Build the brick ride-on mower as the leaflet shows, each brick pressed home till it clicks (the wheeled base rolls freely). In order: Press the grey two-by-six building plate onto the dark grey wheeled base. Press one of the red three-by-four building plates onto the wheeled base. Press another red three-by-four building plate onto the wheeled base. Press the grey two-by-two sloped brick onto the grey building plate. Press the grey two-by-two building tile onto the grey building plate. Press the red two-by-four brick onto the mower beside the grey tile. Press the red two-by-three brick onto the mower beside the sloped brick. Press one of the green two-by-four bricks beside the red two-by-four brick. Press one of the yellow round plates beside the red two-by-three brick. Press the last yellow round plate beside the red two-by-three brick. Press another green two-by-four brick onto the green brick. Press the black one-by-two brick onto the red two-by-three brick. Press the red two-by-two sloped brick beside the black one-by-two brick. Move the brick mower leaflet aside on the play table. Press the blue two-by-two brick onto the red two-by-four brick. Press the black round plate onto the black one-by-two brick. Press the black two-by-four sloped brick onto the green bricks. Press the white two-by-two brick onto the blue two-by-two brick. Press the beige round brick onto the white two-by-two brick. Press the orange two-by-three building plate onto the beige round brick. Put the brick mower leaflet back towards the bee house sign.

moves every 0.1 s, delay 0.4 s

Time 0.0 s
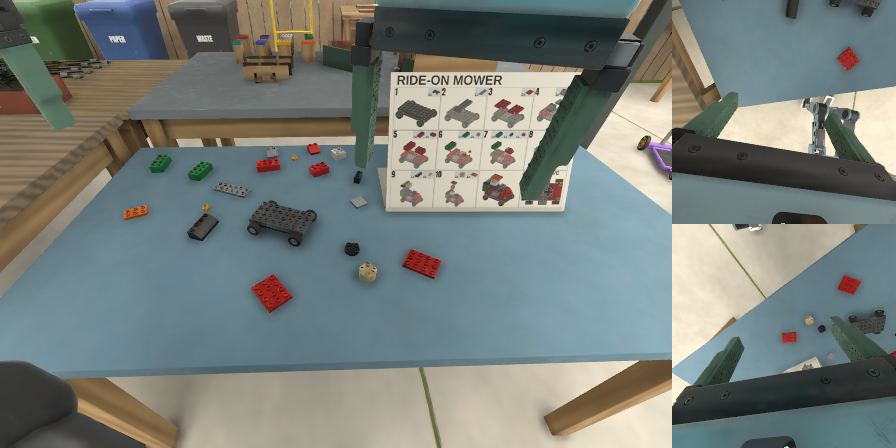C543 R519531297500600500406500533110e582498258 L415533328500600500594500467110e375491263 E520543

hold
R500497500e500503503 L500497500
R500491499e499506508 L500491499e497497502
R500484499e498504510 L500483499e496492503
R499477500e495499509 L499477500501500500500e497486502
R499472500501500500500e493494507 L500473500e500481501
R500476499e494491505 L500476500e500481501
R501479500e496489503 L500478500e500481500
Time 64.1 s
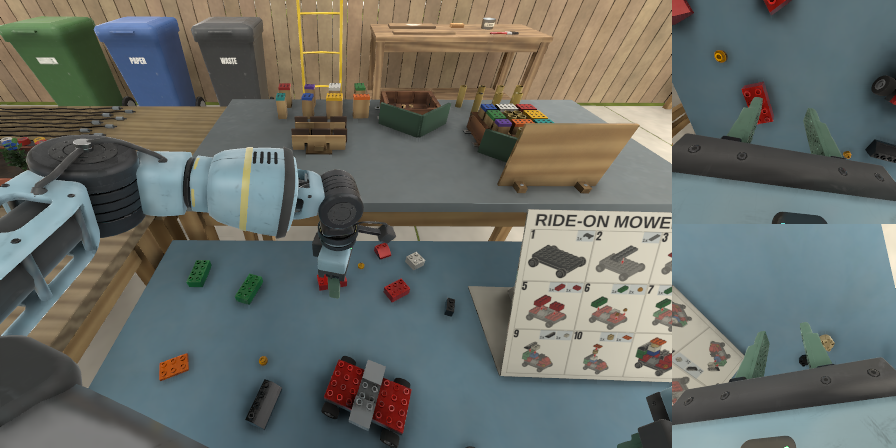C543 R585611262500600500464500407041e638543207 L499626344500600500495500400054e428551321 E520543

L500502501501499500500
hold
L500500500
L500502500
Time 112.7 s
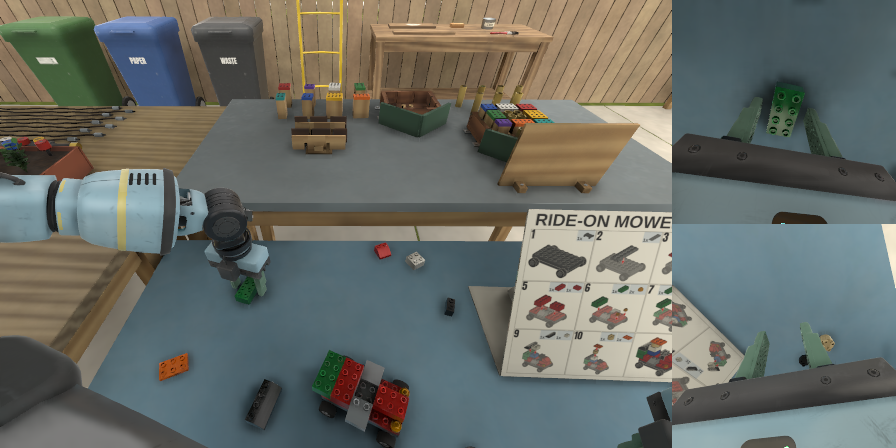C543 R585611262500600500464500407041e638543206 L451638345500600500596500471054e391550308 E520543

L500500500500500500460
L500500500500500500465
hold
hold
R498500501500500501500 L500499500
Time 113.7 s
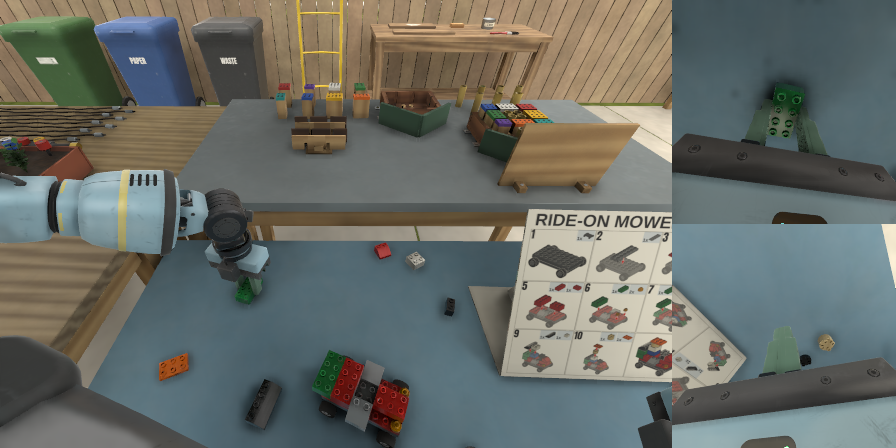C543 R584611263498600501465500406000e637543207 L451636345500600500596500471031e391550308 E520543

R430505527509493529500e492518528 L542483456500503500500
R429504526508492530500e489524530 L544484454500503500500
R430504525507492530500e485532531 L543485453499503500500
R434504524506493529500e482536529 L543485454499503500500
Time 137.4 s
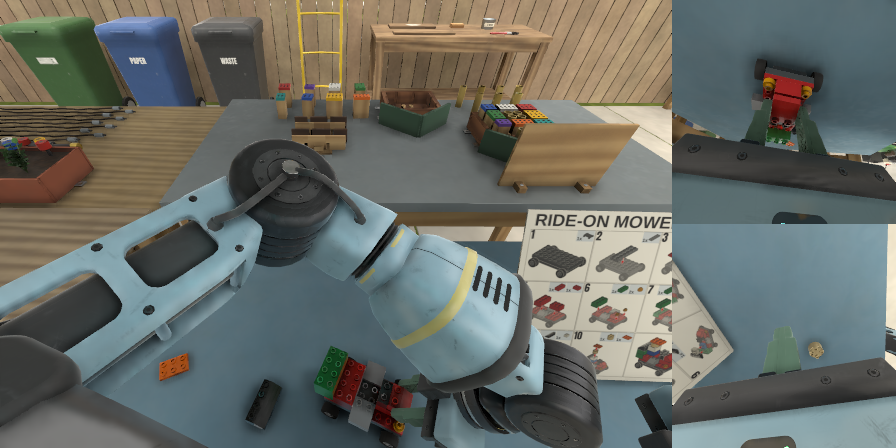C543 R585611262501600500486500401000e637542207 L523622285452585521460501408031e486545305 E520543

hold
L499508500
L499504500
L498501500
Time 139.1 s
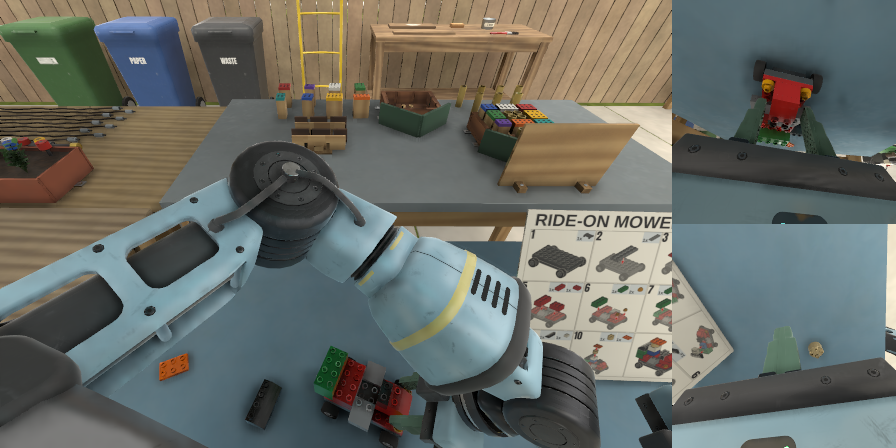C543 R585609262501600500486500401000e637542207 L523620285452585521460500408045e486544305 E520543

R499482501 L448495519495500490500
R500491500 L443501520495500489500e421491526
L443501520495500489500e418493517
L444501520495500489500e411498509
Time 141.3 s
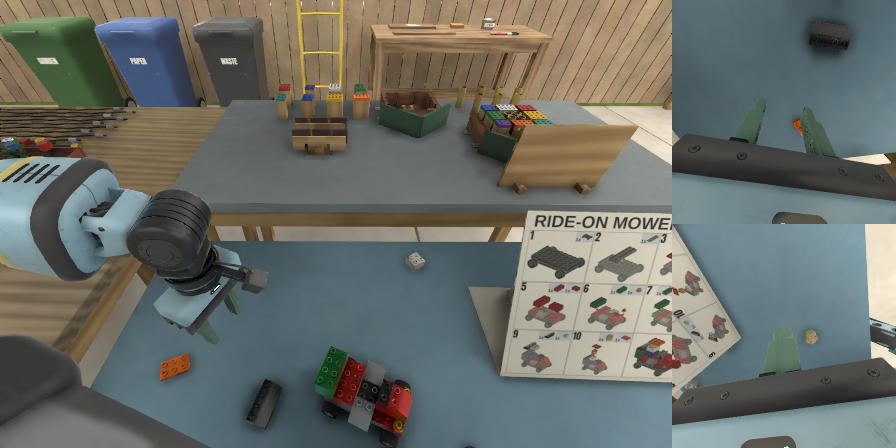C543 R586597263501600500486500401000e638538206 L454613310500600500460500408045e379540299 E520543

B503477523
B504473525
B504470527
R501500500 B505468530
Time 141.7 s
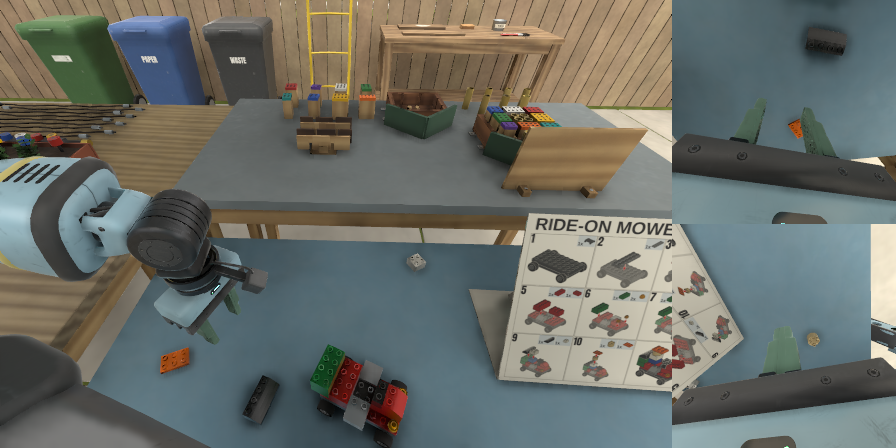C543 R586597263500600500487500401000e638538205 L454613310500600500460500408045e379540299 E520543

B505467532
B505465534
B505464535
B506462536
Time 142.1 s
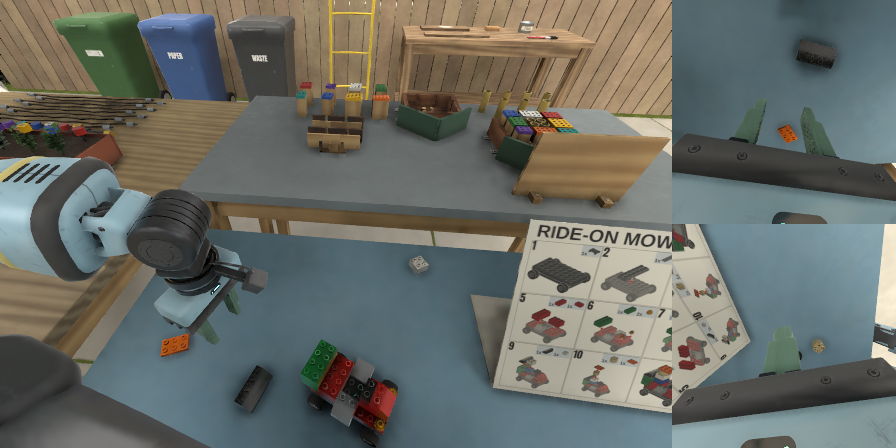C543 R585597263500600500486500401000e639538207 L454613310500600500460500408045e380540298 E520543

B506462537
B506462537
B506462536
B506463536
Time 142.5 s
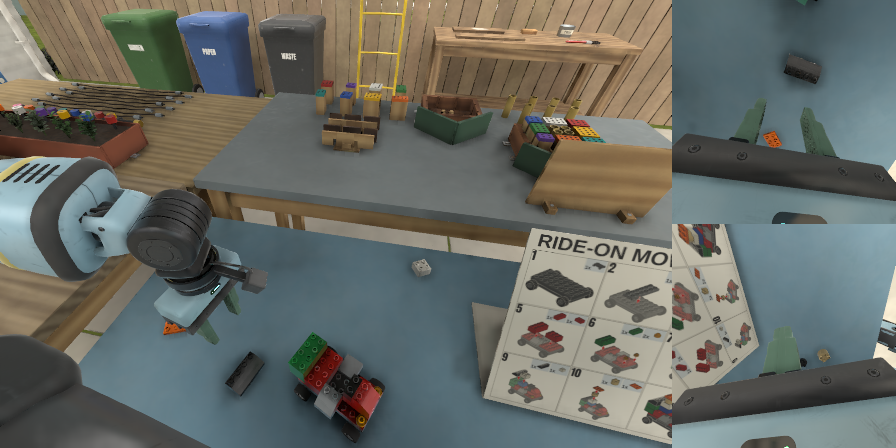C543 R585597263500600500486500401000e640538207 L454613310500600500460500408045e380540297 E520543

B506464535
B505465533
B505467531
B504470529
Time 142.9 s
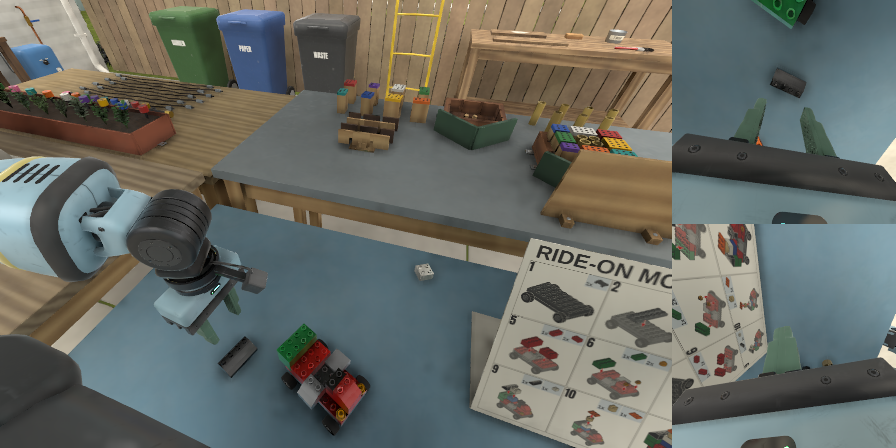C543 R585597263500600500486500401000e639538207 L454613310500600500460500408045e380540297 E520543

B504472527
B504475524
B503478521
B502481518
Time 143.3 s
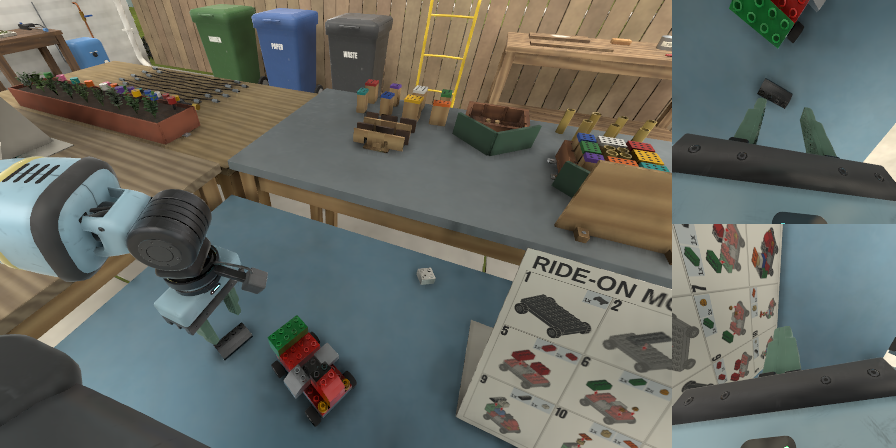C543 R585597263500600500486500401000e639538207 L453613310500600500460500408045e379540298 E520543

B502485515
B502489511
B501493507
hold
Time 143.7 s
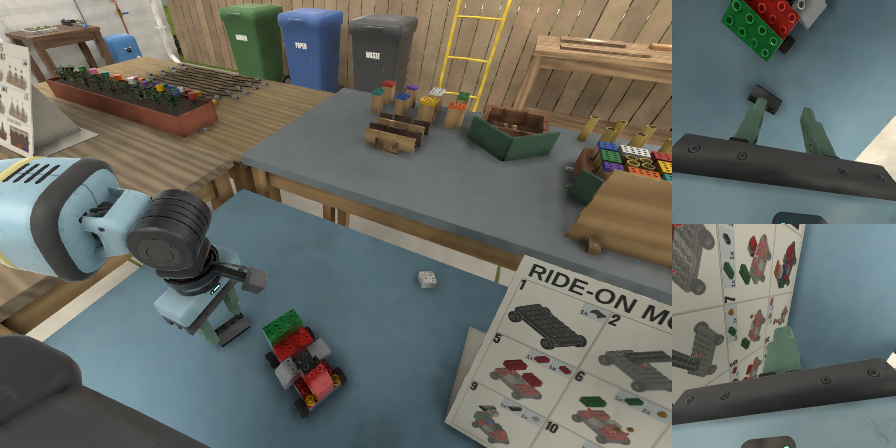C543 R585597263500600500487500401000e638538206 L453613310500600500460500408045e379540298 E520543

hold
hold
hold
hold
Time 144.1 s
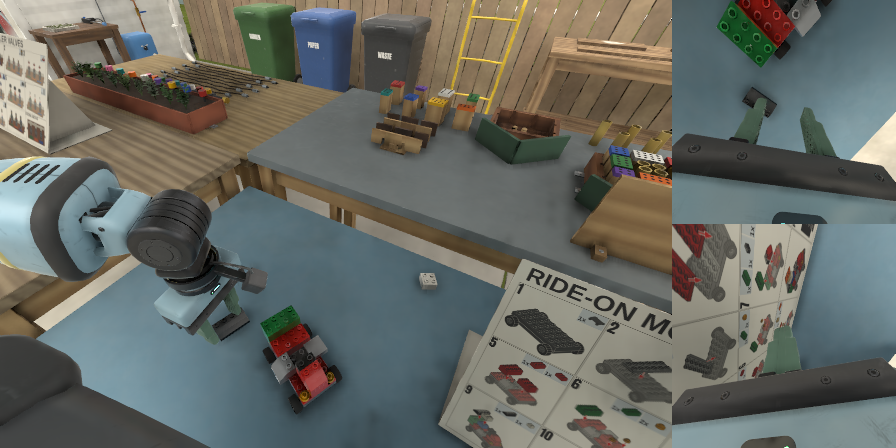C543 R585597263500600500487500401000e637538205 L453613310500600500460500408045e379540299 E520543

hold
hold
hold
E488501
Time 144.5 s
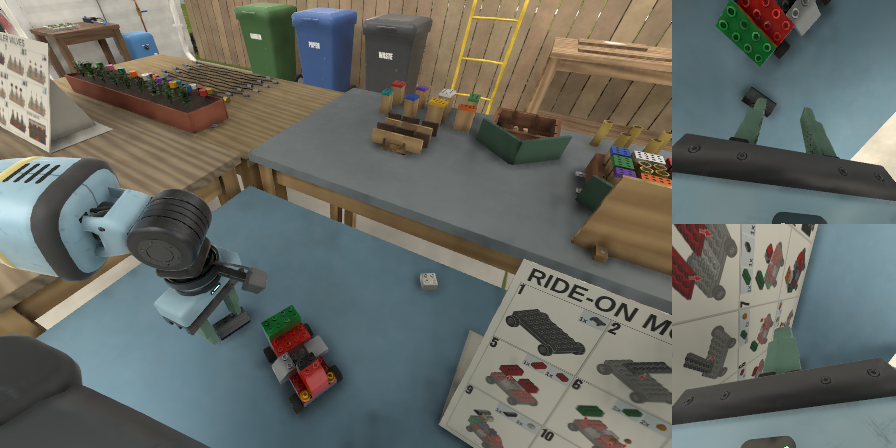C543 R585597263500600500486500401000e638538205 L454613310500600500460500408045e379540299 E520543

E461504
E431507
E410509
E411509
E433507
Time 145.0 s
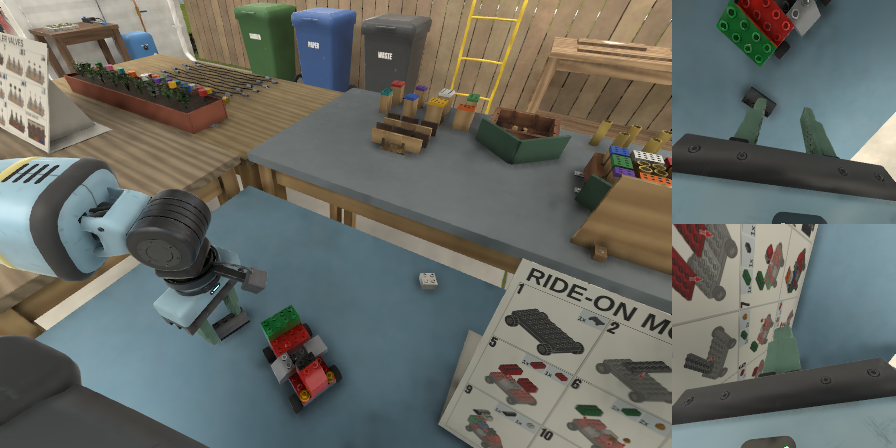C543 R585597265500600500489500401000e638538209 L452613309500600500462500407045e377540296 E518543

hold
hold
hold
hold
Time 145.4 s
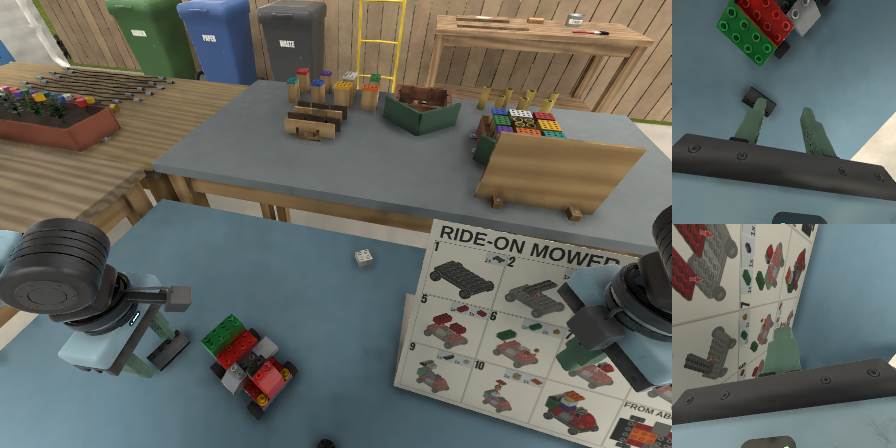C545 R567596292500600500524500403000e637537258 L427612288500600500497500400045e362539250 E498545

hold
hold
R500499500 L501500501500500500515
R502492502500499500500 L508498504498498497500
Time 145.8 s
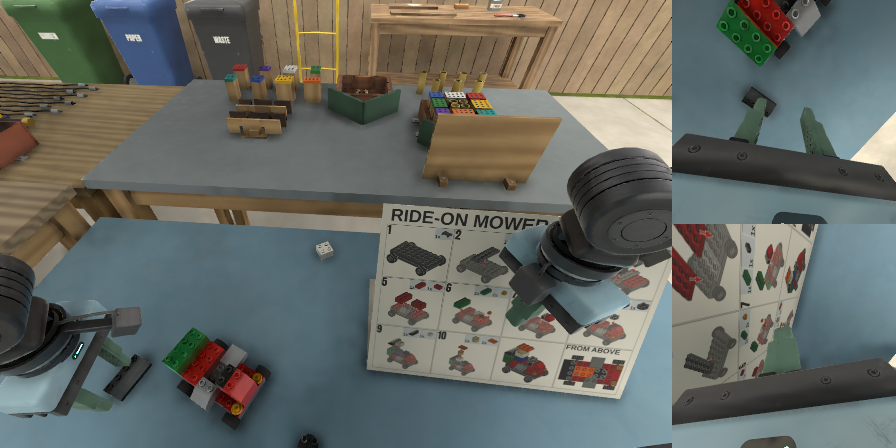C546 R561596298500600500532500405000e634537270 L422612281500600500506500400045e361539238 E493546

R505482506500497499500 L519497508495496494500
R515473518501490497500 L535494515490494489500
R525466531503483495500 L549491522487492484500
R530461539503479494500 L558488527486491481500e523501541
R528458543504477493500 L562487528486492479500e525505539
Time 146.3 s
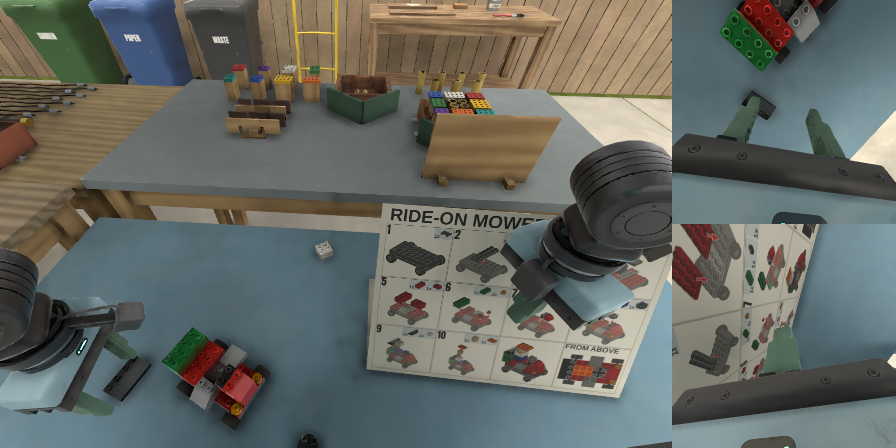C546 R562592299501600500534500406000e634536270 L426611283504600497508497400060e362538242 E493546

R523456546505475493500 L563486529488493477500e527512536
R516456549506475494500 L562486530489493477500e527518532
R506457551506476494500 L561486531490495477500e529522530
R497458552507476495500 L561485531492496476500e530524527
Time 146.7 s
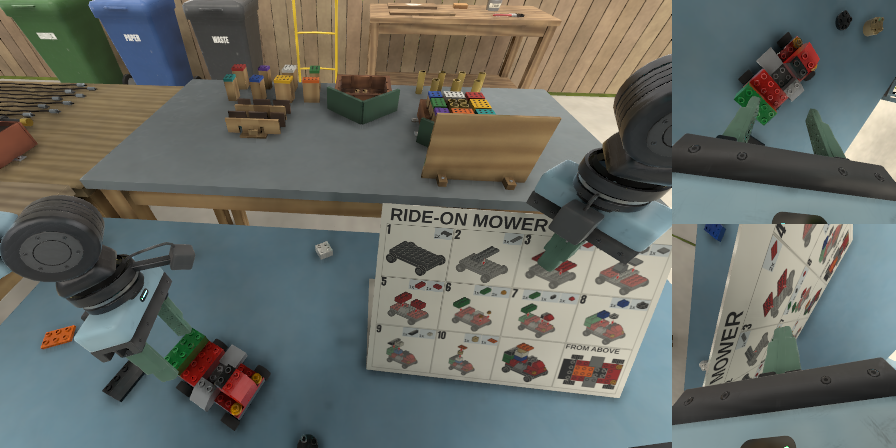C546 R575573318509599508564500423000e634532269 L453605295536591477516470406060e372539259 E493546

R490459551507477496500 L561485531494497476500
R487465546506479496500e475481520 L560486531496498477500
R488482533505485497500 L558486530498499477500
R493499519504492499500 L553487528500499479500
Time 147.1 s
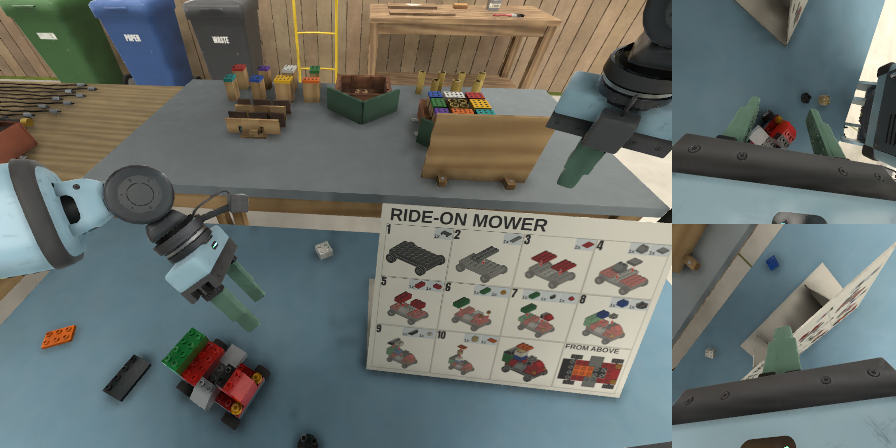C546 R577557337511598518585500447000e627524277 L477600307563572470511454412060e385548273 E493546

R497505508 L539491521500499485500e532519512
R499502503501499500500 L524493513501500491500
R499500500 L510497506501500495500
L503500502
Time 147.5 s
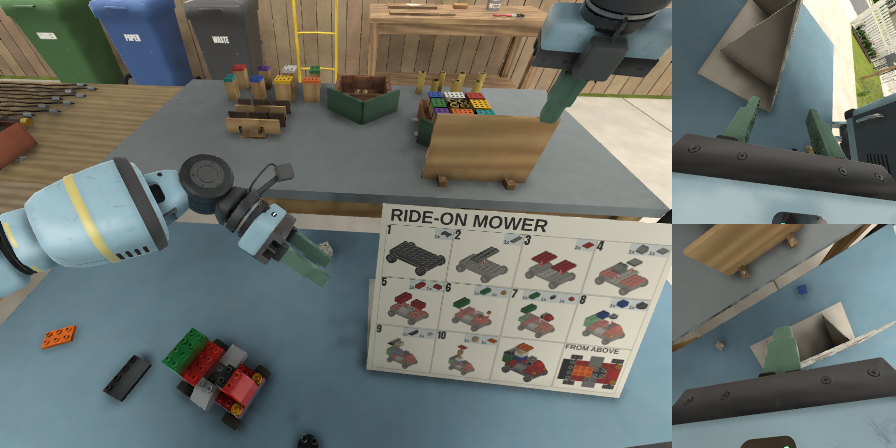C546 R573548351510596527595500467000e619520283 L502594320583546468496449414060e403561282 E493546

hold
hold
L505502498
L510505496
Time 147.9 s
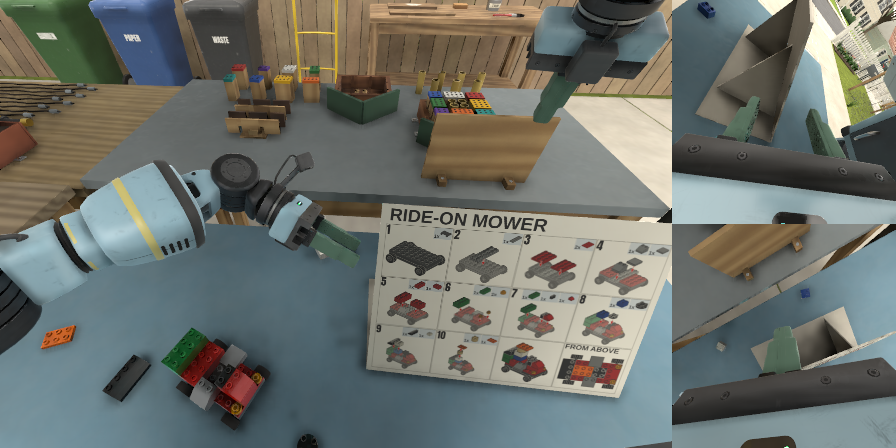C546 R572548352510596528595500468000e619520283 L508592323587539468491450414060e409564284 E493546

L516508493
L520510492
L522511491
L521510491
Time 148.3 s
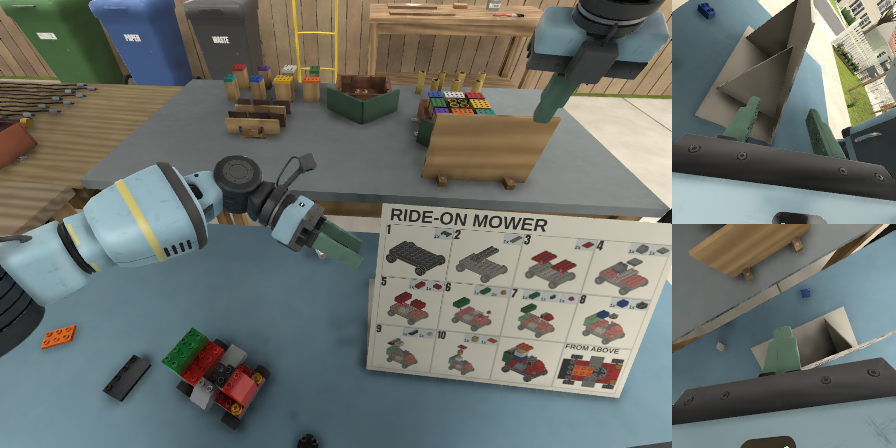C546 R572548352509596528595500468000e619520283 L511593323587539468491450414060e410565284 E493546

L517508493e509501503
L513506495e507499503
L507503498501500501500e504500501
Le502500500
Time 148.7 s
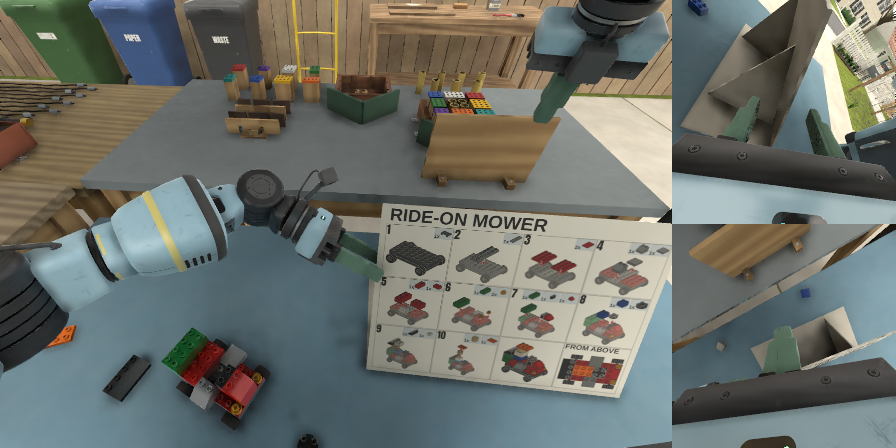C546 R572548352509596528595500468000e619520283 L521598318587539468491450414060e414568285 E493546

L500500500500500500500
hold
L500500500500500500460
L500499500500500500460
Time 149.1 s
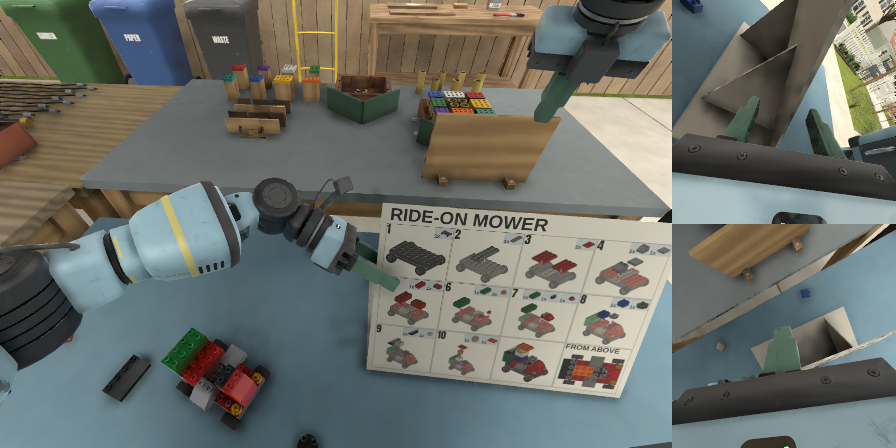C546 R572548352509596528595500468000e619520283 L523599318586540469492451414060e417567286 E493546

L499500500500500500460
L499500500500500500460
L500500500500500500470
hold
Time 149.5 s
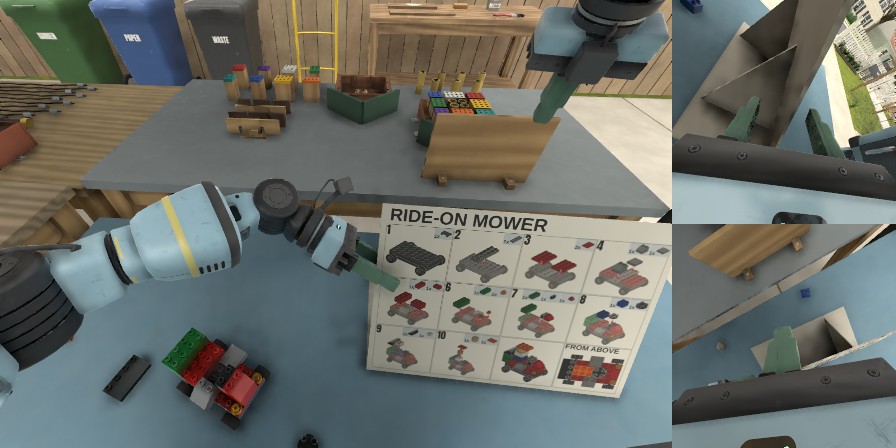C546 R572548352509596528595500468000e619520283 L523599317586540469491450414037e417568286 E493546

hold
hold
L500499500
L500491500
